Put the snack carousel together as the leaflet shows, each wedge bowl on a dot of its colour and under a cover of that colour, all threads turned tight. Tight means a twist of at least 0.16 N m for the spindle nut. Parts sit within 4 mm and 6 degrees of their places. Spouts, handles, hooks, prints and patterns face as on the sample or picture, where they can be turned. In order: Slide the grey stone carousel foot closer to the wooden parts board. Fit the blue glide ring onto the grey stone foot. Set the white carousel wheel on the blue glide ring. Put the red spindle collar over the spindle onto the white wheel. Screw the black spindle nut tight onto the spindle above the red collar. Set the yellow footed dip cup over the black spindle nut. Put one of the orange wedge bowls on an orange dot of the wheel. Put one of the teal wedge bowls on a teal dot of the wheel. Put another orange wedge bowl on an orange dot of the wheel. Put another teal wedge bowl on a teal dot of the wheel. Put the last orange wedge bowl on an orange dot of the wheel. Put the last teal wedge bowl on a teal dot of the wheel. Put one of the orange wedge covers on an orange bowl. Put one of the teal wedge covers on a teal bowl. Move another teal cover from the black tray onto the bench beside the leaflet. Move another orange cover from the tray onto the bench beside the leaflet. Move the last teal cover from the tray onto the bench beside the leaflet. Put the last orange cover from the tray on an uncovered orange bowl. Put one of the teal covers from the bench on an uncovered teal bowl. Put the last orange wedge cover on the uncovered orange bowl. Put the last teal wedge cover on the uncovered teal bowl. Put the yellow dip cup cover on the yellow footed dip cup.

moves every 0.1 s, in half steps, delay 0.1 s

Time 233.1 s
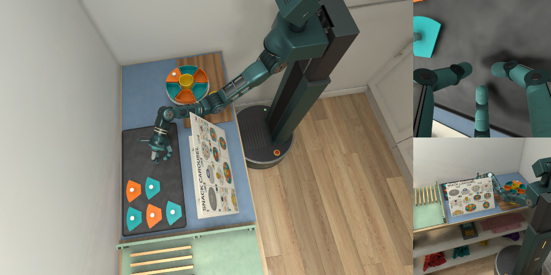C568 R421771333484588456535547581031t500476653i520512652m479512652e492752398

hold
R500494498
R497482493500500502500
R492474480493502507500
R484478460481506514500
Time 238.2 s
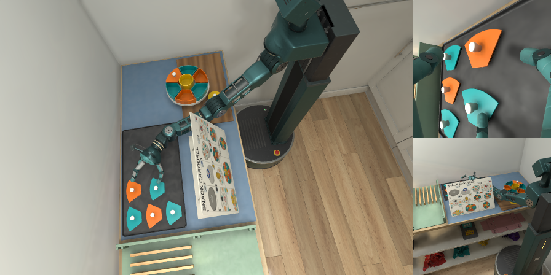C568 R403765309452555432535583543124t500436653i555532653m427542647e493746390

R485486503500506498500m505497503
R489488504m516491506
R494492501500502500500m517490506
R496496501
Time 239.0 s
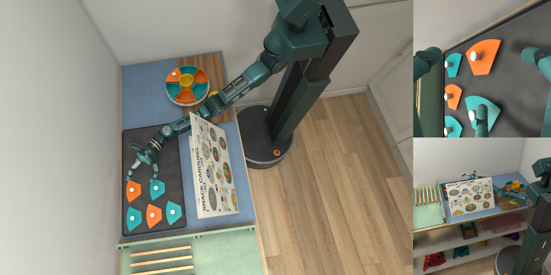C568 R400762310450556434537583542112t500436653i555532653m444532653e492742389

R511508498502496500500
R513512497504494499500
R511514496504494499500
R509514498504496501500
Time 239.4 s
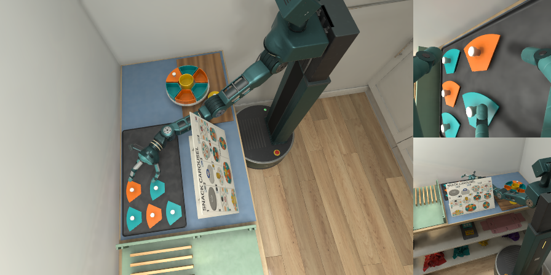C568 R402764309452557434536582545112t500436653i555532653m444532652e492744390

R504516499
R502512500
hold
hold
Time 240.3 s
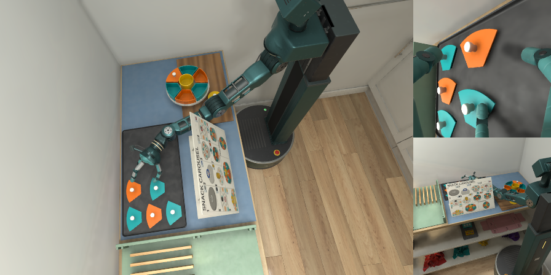C568 R403766310453559434536581547111t500436653i555532653m446531652e493745390

R502506509
R501506506504500499500
R501506504m496502500
hold
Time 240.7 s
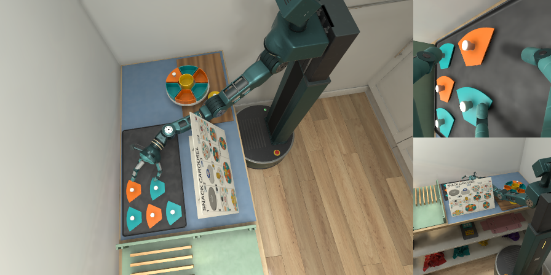C568 R403766311455560434537580548111t500436653i555532653m446531653e493746391

Rm496502500
hold
Rm496502499
R500508500
R500504500
R498494500499500504500
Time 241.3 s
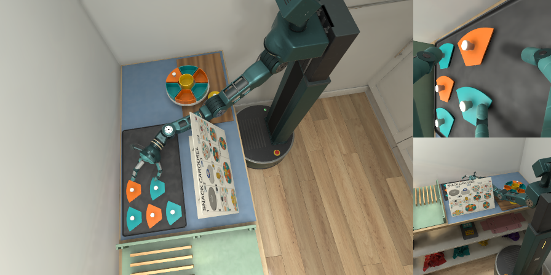C568 R403766311455560434537580548112t500436653i555532653m444532652e493747391

R498486498494502507500
R497486495488504510500m499501500
R495492493483506511500m502499501
R495498495485506511500
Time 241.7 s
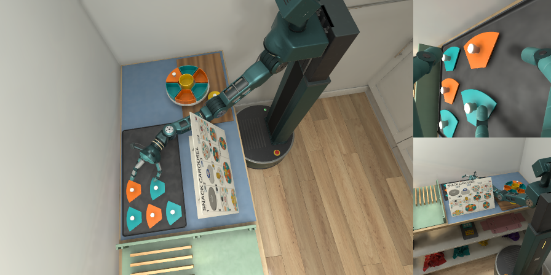C568 R403764311451554432534584543114t500436653i555532653m441534652e494748391

R496500497490506508500m502499500
R498500500
hold
hold
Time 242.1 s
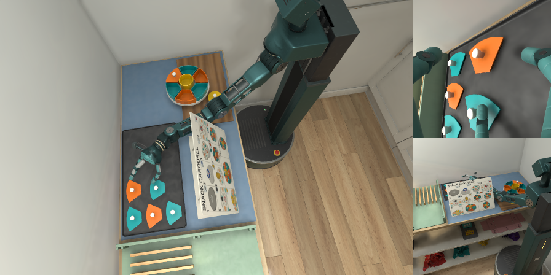C568 R402763310446548431531588537112t500436653i555532653m444532652e495750391

R500504502
R500510502498500502500
R500514502
R500514500
hold
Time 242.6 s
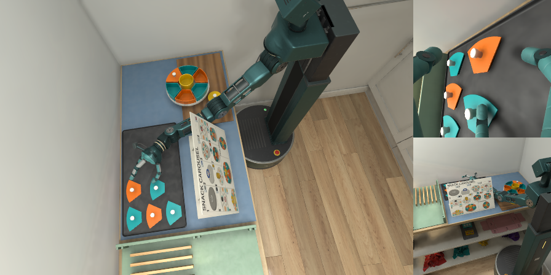C568 R402765310446547430530588536112t500436653i555532653m444532652e495750391

hold
hold
R502500511506494499500
R503500523513488497500
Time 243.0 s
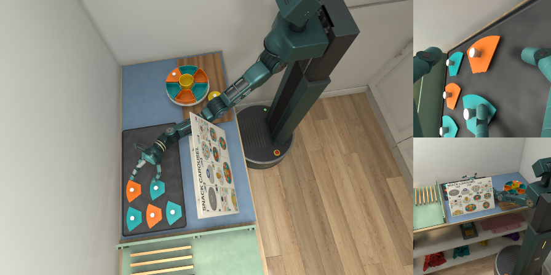C568 R402766310446547430530588535112t500436653i555532653m445532652e495750391

R507500538518482493500
R509500547520478492500
R510502553522474490500
R512504553524470491500
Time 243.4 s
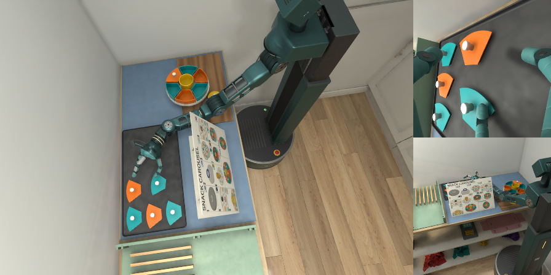C568 R404765317456556430529583548111t500436653i555532653m445532652e493751396

R512504553522468490500
R514506552520470490500
R512506543516474491500m496502501
R510506531509480494500
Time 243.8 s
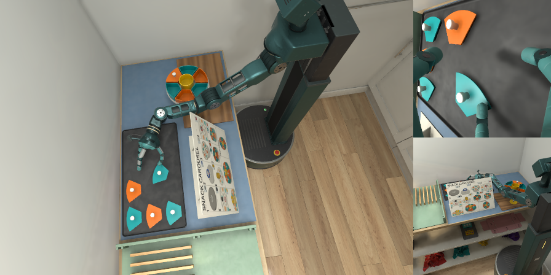C568 R407766328475569432522572565110t500436653i555532653m446531652e486744402

R505504515505488497500m495503500
hold
R500498498m500500499
Rm502499500
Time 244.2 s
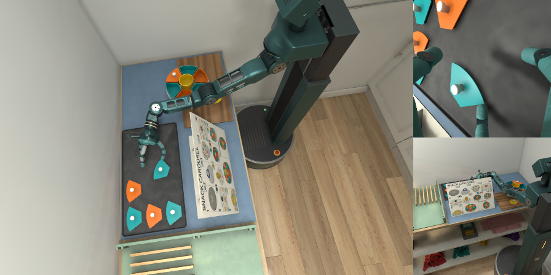C568 R408767332484573434518568571114t500436653i555532653m442533653e483739404

Rm502499500
R500496500t500503500i498499500m502499500
R498490500t500508500i493496500m506496500
R500482498t500511500i490494500m510494500
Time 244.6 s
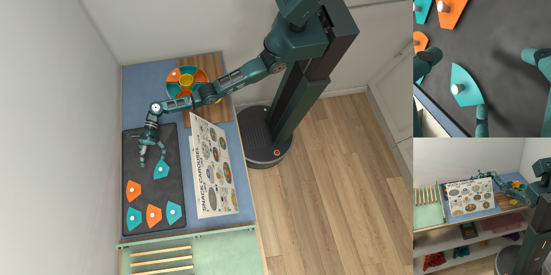C568 R408767332484573434518568571111t500436653i555532653m444532653e484739404

R503476496502498500500i490494500m510494500
R507476495504498501500t500505500i490494500m510494500
R509482494504498499500t500504500i490494500m510494500
R512492492504498499500t500505500i490494500m510494500
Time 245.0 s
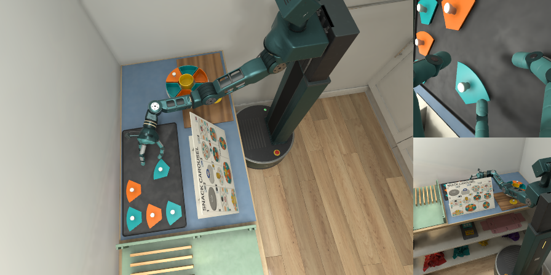C568 R409763332484574435517567572087t500447653i544525653m455526653e483738404

R510496492504496499500t500508500i490494500m510494500
R512498492506496499500t500512500i489494500m511494500
R512498492506498501500t500512500i489494500m511494500
R512502492506498501500t500513500i489494500m511494500
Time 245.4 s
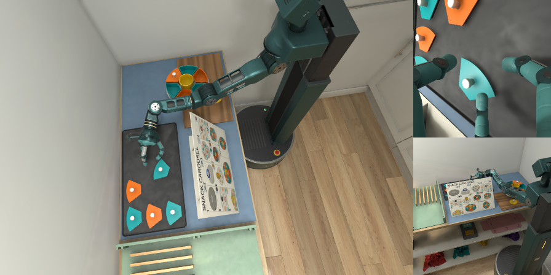C568 R411761330486576437516565575061t500456653i531518653m468519653e484737402

R512502492504498499500t500513500i495497500m505497500
R512500492504498499500t500512500i496498500m505497500
R512502492506496499500t500503498i494497498m505497498
R510502492t500503500i498499500m502499500
